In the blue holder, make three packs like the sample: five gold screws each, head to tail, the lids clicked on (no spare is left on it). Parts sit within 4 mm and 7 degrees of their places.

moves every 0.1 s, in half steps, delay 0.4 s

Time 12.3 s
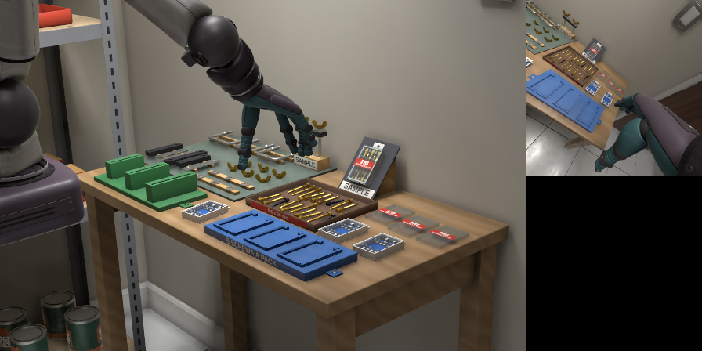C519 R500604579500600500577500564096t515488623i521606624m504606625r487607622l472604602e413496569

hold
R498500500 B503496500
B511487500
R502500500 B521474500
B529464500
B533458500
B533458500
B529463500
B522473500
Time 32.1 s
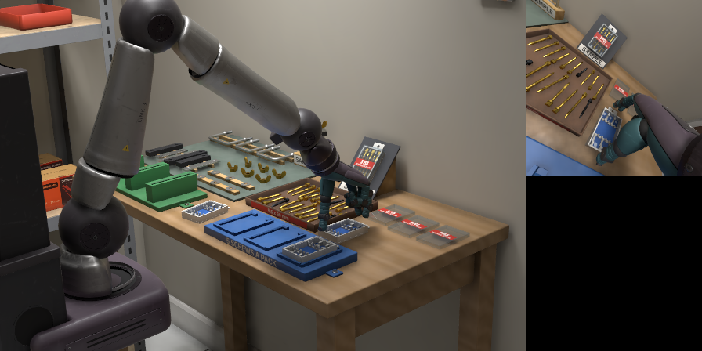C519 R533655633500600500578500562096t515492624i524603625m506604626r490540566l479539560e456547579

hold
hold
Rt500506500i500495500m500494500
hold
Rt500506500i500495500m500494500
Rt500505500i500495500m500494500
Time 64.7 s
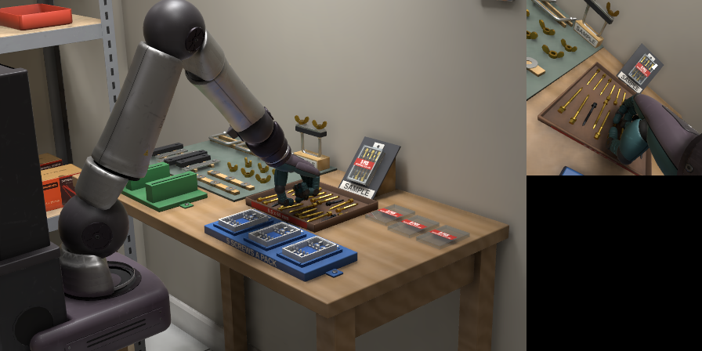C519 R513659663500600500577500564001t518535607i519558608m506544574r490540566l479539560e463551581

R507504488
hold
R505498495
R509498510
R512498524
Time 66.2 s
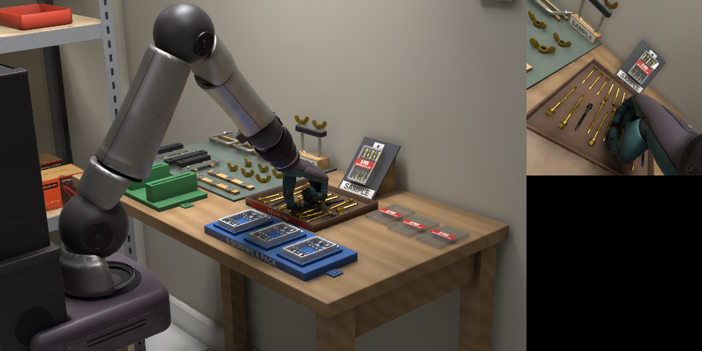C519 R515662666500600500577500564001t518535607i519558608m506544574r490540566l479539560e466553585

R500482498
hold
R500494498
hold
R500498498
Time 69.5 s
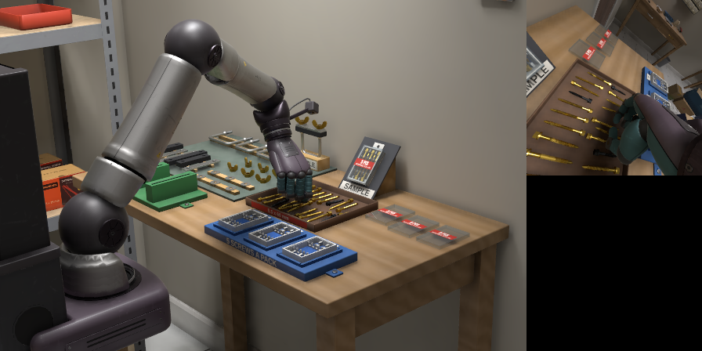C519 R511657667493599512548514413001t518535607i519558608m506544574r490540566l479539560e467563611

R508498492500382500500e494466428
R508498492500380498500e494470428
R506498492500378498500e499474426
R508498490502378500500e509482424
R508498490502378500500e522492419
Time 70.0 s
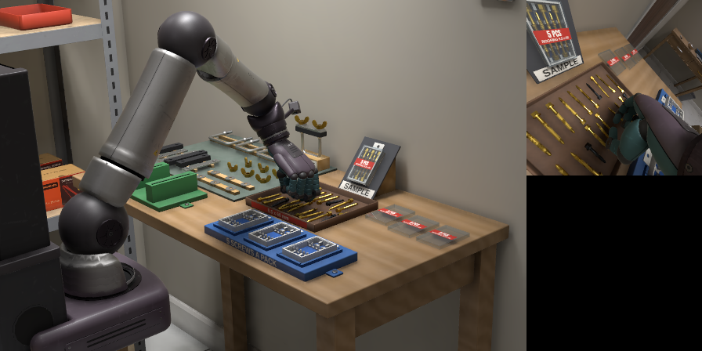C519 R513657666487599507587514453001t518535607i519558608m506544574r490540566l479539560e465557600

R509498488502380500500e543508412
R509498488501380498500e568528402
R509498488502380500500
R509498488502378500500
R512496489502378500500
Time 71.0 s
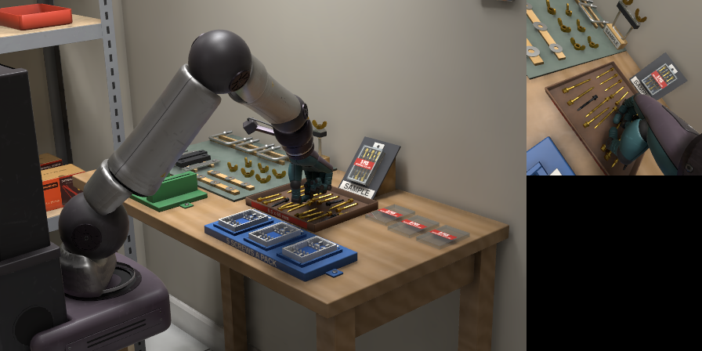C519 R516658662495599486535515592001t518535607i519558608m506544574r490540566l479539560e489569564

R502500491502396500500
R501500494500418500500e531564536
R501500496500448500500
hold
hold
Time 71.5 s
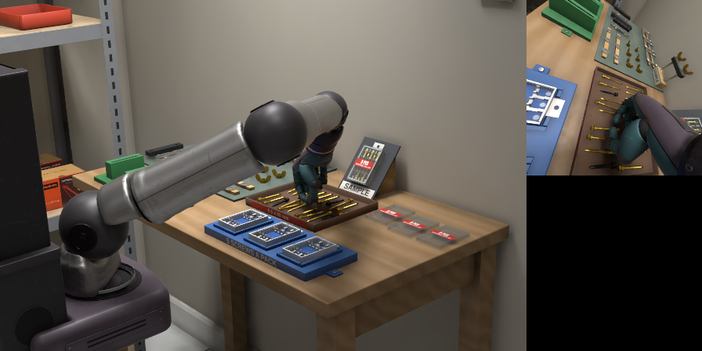C519 R518657660506599488455514588001t518535607i519558608m506544574r490540566l479539560e504594561

R498498499
hold
hold
hold
hold
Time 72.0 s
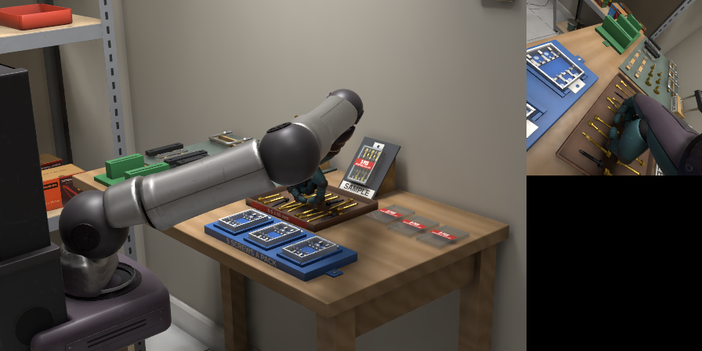C519 R519657660510599490431514571001t518535607i519558608m506544574r490540566l479539560e507599565

hold
R498498500
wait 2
R490508492
R482518486500502500500
R484524485
R490524492
R495520497
R498516499
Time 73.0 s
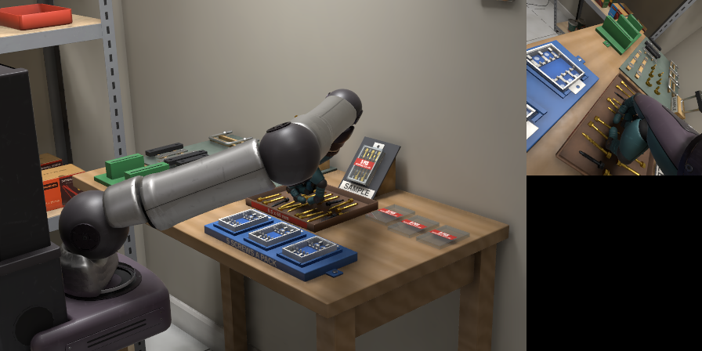C519 R517658659510599490431514571001t518535607i519558608m506544574r490540566l479539560e507599564

R498510499
hold
hold
Ri500499500
Rt499504500i500496500
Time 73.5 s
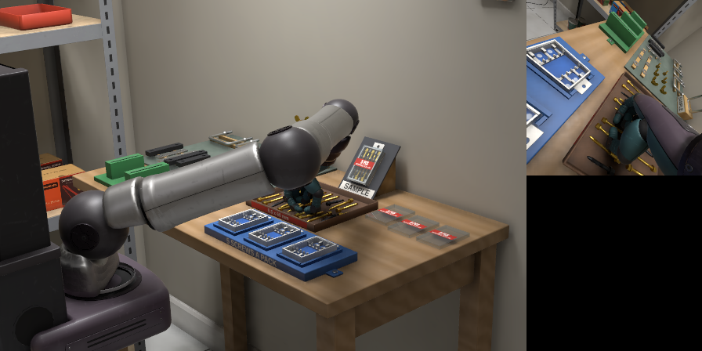C519 R516662658509599490432514572000t518535607i519558608m506544574r490540566l479539560e507600562

hold
Rt500503500i501496500
Rt500503500i500496500
R500496498t501500499i500499500
R500488498t501503497i501497498m500500497r500500498l500500498
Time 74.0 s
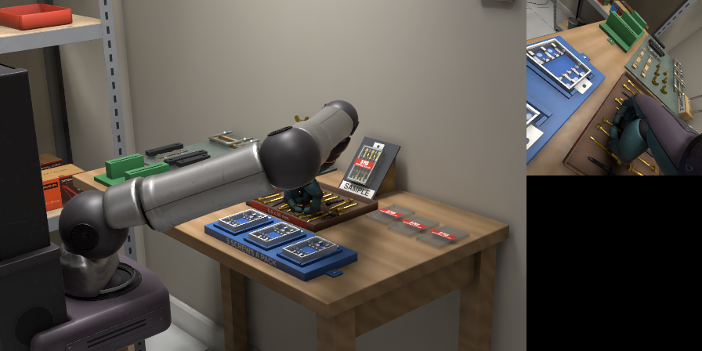C519 R516663658509599490431514572000t517538606i519555607m506544574r490540566l479539560e507600562

R500480498i501497498r500500497l501500497
R498474500t500504498i500496498m500500497r500500497
R493464496m500500497r500500497l501501497
R486450491500502502500m500500497r500500497
R461442474501504504500m500500497r500500497l500500498
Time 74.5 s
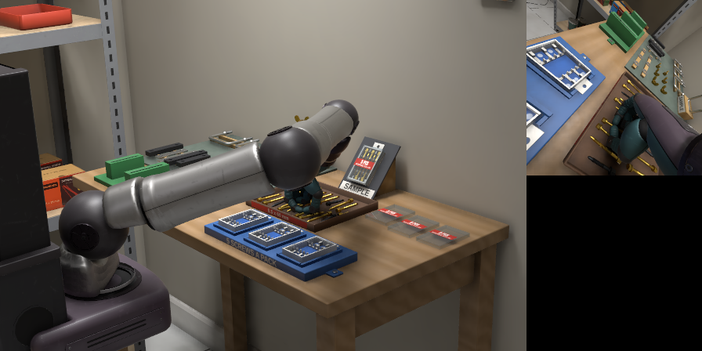C519 R516661658509599490431514571000t518539606i519554608m506544572r490540564l479539558e507599562

R430444457501506506500m500500497r500500497l500500498e475462444
R406460442500508508500e470466425
R392476433500508510500m500500497r500501498l500501498e466472414
R387490430500508510500e463478412
R385498428502508510500
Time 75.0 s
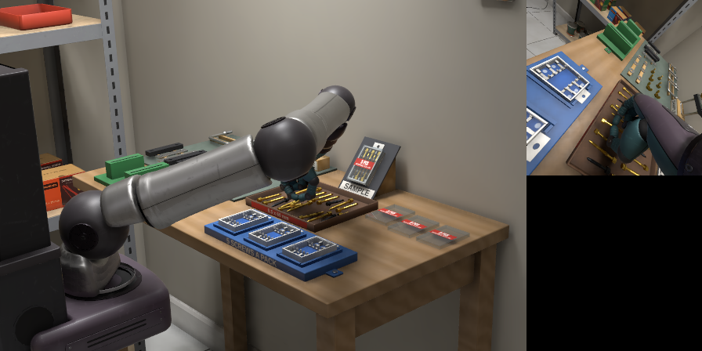C519 R511652655508599491433512573000t517539606i519554608m506544567r490540560l479540554e504594558

R399506437502508510500i501496498m500501499r499501499
R421516451502506510500
R449518467
R473514482
R488506493
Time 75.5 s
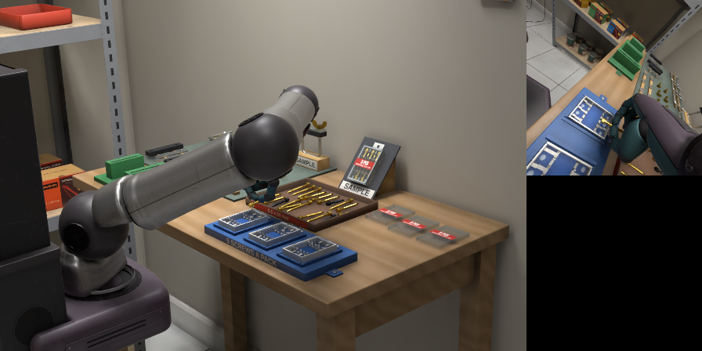C519 R489650642501600491436507577000t517539606i519554608m506544564r490541558l479541552e496589540

hold
hold
hold
hold
R491506506498504500500
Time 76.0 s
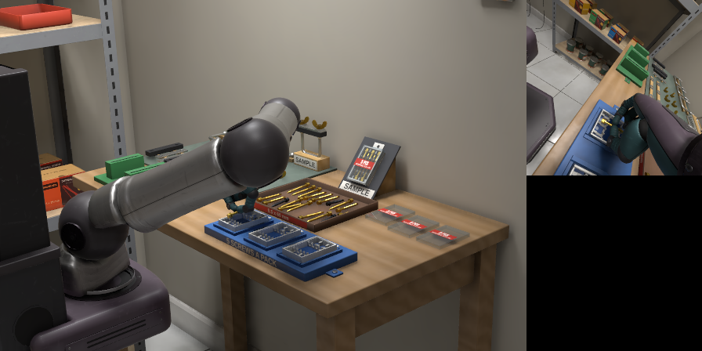C519 R482652638498600492437505578000t518539606i519554608m506545564r490541558l479541552e494589536

R487512513
R487516513
R492516508500502500500
R496512501
R498510499
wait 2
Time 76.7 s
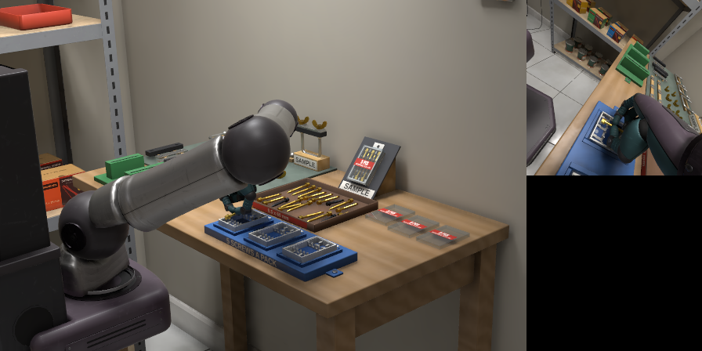C519 R481654639498600491438506579000t518539606i519554608m506545564r490541558l479541552e495588538

hold
hold
Rt500502500i500498499
Rt500501500i500499500
Rt500498500i500502500
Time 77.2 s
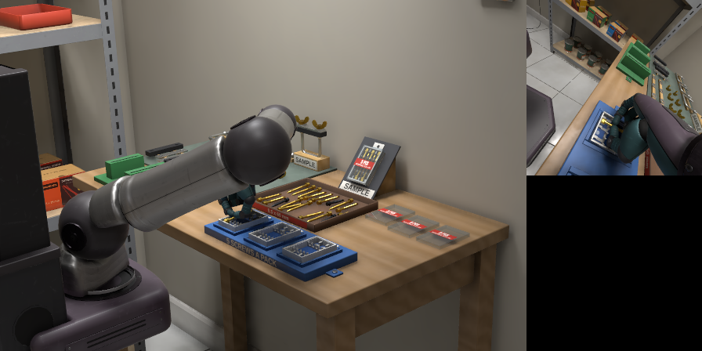C519 R481656640497600491439505579000t518539606i519554608m506545564r490541558l479541552e495589538

Rt500496500i500504500
hold
Rt500499500
hold
hold
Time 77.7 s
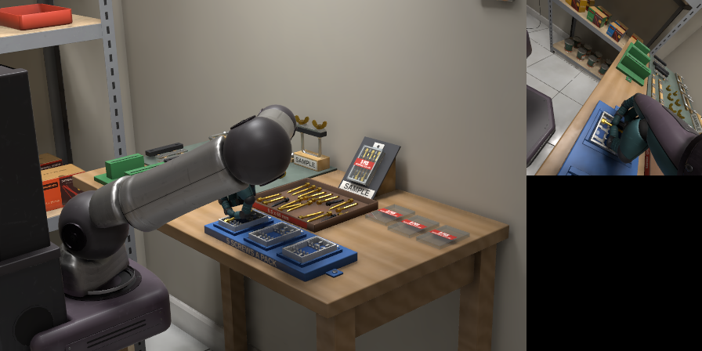C519 R481656640497600491439505579000t517537606i519556608m506545564r490541558l479541552e495589538

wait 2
R498496500
R498490500
R498482500
R498476499i500501500m500499505r500500503l500500502
R511472504500500498500i499501500m500499507r500500504l500499503
R531472511499500496500t500499500m500499507r500499503
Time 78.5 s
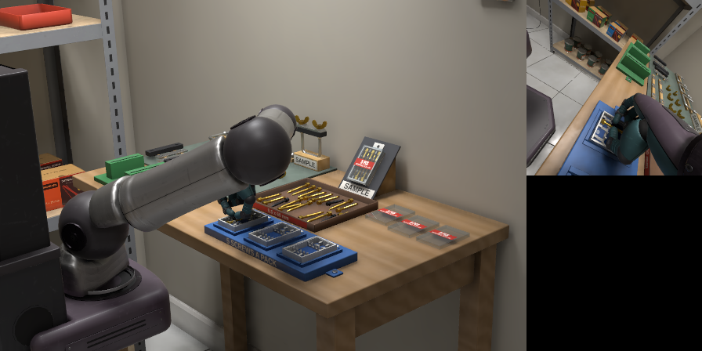C519 R481655640497600491439505579000t518536606i519558608m506545564r490541558l479541552e495588538

R563476524499502494500m500500505r500500502e515504527
R593484538499502494500m500500502r500500502l500500502
R614492548498502492500m500500502r500500502
R625498551498502490500m500500502r500500502
R627506553497500488500r500500502l501500502
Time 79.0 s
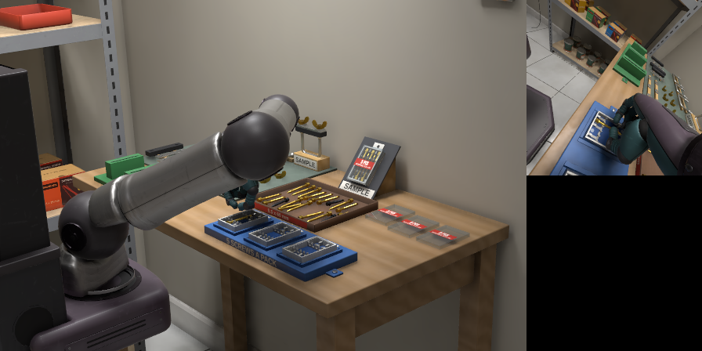C519 R485650641499600491439507579001t518535606i518559608m506543572r490541561l478540555e495587540

R625516551497502488500r500500502e534530574
R606530543498502490500r500500502
R577544530498502492500l500499501
R543544517r500499501
hold
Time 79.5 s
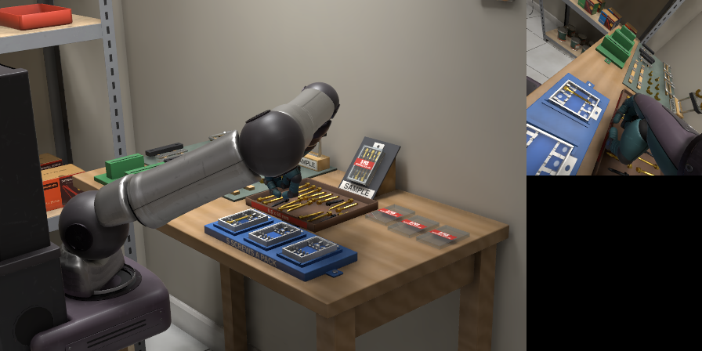C519 R510650651505599489441511580001t518535606i518559608m506543574r490541564l479540558e502591553

R507514503
hold
hold
hold
R498498499
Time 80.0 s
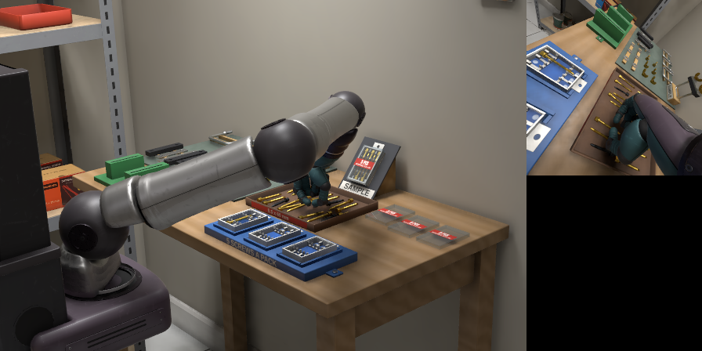C519 R521657655508599488442514580001t517535606i518559608m506543574r490540566l478539559e505596559

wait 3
R490506494501498498500
R483514490
R483520490
R490522492
R495520497
R498518499
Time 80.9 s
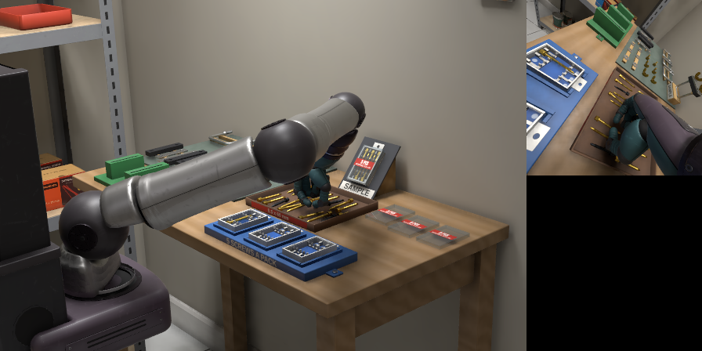C519 R520658655508599489441514580001t517535606i518559608m506543574r490540566l478539559e505596558

hold
hold
hold
Rt500504500i501495500
hold
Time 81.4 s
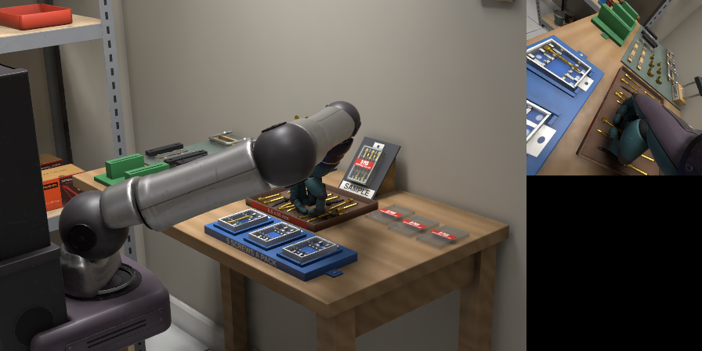C519 R519662654509599489441514580001t517535606i518559608m506543574r490540566l478539559e505597557

Rt500504500
Ri500496500
Rt500498500i500499500
Rt500500498i500497498m500500498r500501498l501500499
Rt501502498m500500497r500500497l501501497
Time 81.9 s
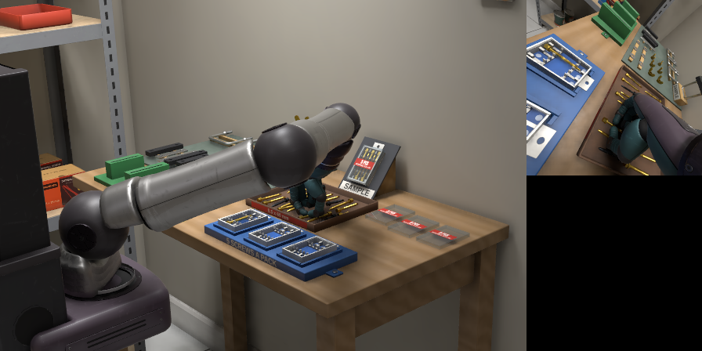C519 R518663654509599489441514580000t518538606i519555608m506543574r490540566l478539559e505597557

R500492498t501504498i501496499m500500497r500500497
R500484498m500500497r500500497l501500497
R498476500t500504498m500500497r500500497l500500498
R498472499t500504498i500496498m500500497r500500497l500500498
R488458494500500502500m500500497r500500497l500501498
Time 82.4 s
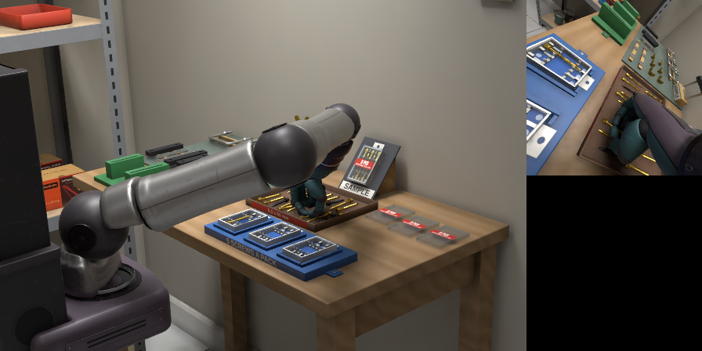C519 R518663654509599489441514580000t518537606i519553607m506543572r490540564l479539557e505597557

R476446487499500504500e491482486
R450442469498498509500m500500497r500501498l500501498
R423450452497498513500
R402466439497498515500
R390482431498498517500m500501499r500501499
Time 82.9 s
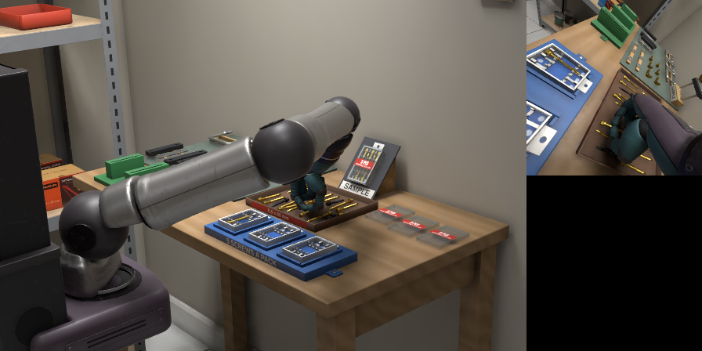C519 R518657654508599489441514580000t517537606i519553608m506543567r490540559l479540554e504594556

R387494430498498517500e468492425
R392502433498498517500e471498429
R409512445497498515500e479506443
R433520458e487508460
R459518475497500507500e493508477
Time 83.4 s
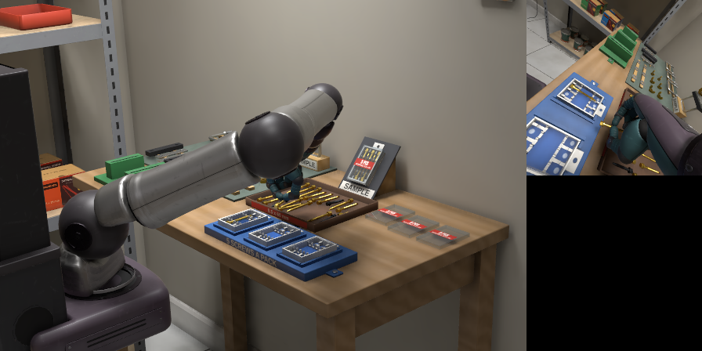C519 R501649643500599488439510579000t517537606i519553608m506544565r490541558l478541552e498589544

R481510488499500504500e498506490
hold
hold
hold
hold
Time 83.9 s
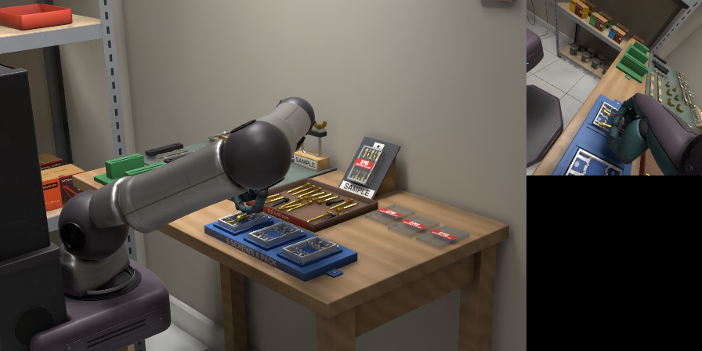C519 R486652634492599486438506578000t517537606i519553608m507544564r490542557l478541552e495590535

hold
R492504508500514500500t501504499i501495497r499501500
R485510516498528500500
R485514516498528499500
R490514510
R495512505
R498508500
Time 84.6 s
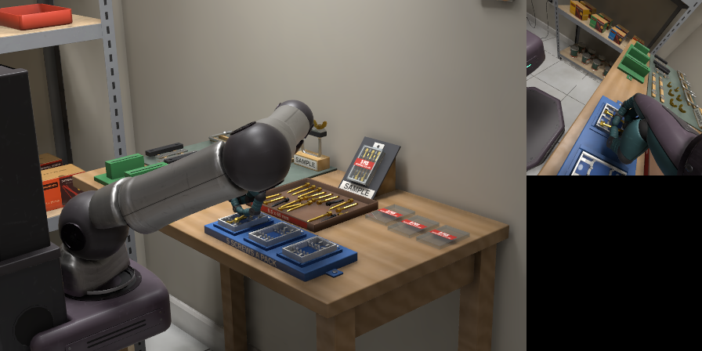C519 R485653634491599486440506580000t517537607i519553608m507544564r490542557l478541552e494589535

hold
R498502499
hold
hold
hold
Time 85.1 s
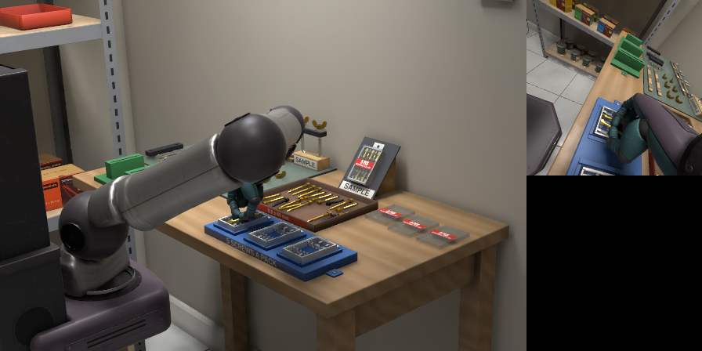C519 R483655636490599486449507586000t518537608i519552607m507544564r489542558l478541552e493587536

R498498500502484501500
R498498500502470501500
R498496500502468501500
R498496500502478500500t500506497
hold
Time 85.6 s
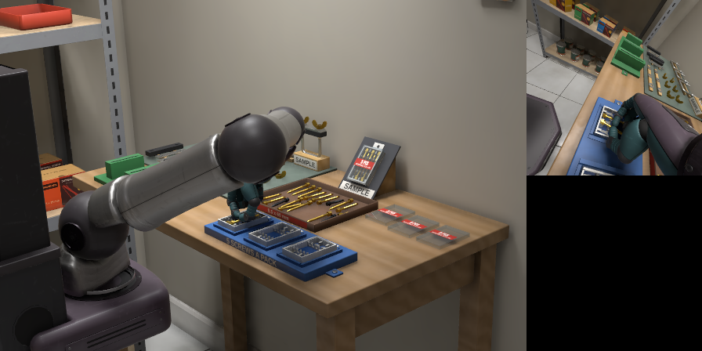C519 R483656636490599486447506585000t518537608i519552607m507544564r489542558l478541552e493588536

R498500499500496500500
R498502499500498500500
hold
hold
Rt500502499i500499500
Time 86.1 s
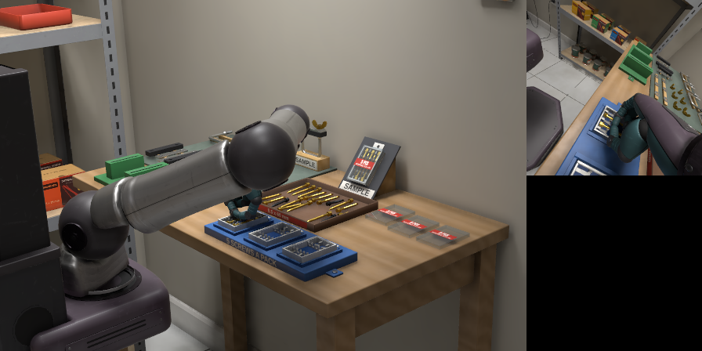C519 R483655637492599486436505576000t518539606i519550607m507544564r489542558l478541552e496591538

Rm500500502r500500501l500500501
Rr500499502l501500502
Ri500499500m500500502r500500502
Rt500499499i500503500m500499503r500500502l501499502
Rt500497500i499506501m500498505r500501504l501498503
Rt500496500i499507501m500498505r500498506l500499502
Rt500497500m500499504r500498504l500500502
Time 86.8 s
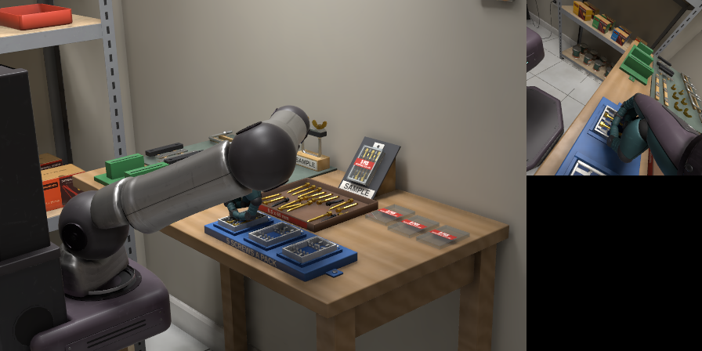C519 R483656636492599486435505576000t517539607i519551607m507544566r490542559l479541554e497591538

Rr500499503l500500502
Rm500501502r500500501
Rl500500502
hold
Rm500501501
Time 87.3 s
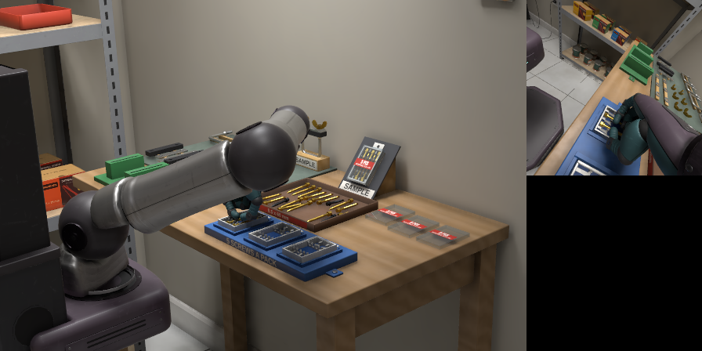C519 R483656636492599486435505576000t517535606i518558608m507542573r490540566l478539558e497591538

R498496500
R498490500
R498484500
R500476498
R509472502
R525472511501500498500
R552476521501502494500
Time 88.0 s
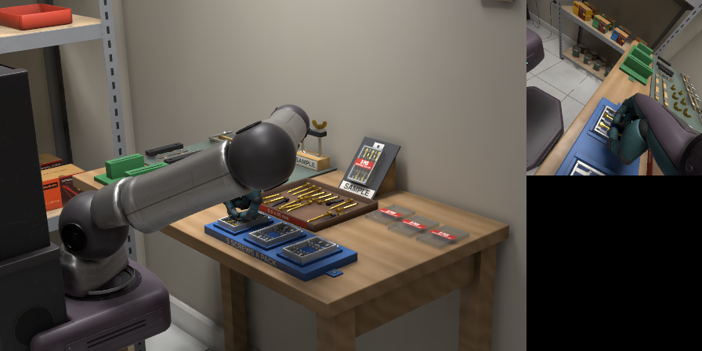C519 R483654637492599486435505576001t517535606i518559608m507543574r490540566l478539559e496591539

R579486533502504491500e518506535
R597492539502504489500e524512544
R607496545501504487500e526516551
R613498546501504487500
R613500546503504485500
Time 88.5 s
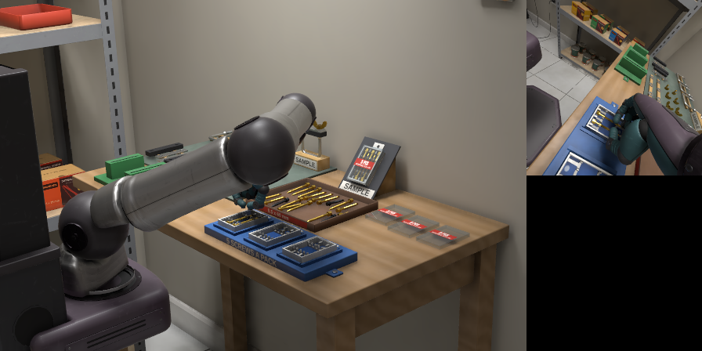C519 R490650639494599487436506577001t517535606i518559608m507543574r490540566l478539559e497589541

R611508544503504485500
R604520544503504485500
R588534535501504487500
R561542525502504489500e518528533
R534538513e514526515
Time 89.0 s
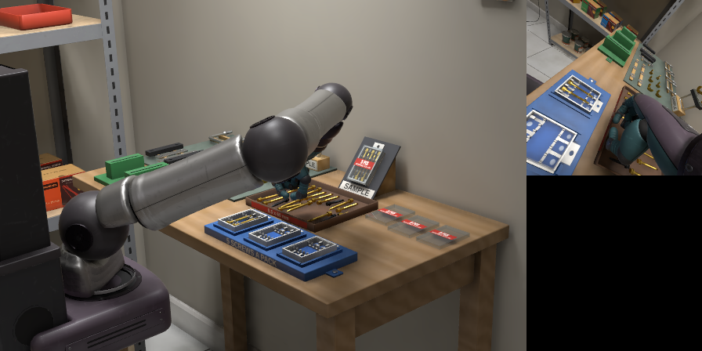C519 R513650649502599488439510579001t517535606i518559608m507543574r490540566l478539559e502593552

R513526505
hold
hold
hold
hold
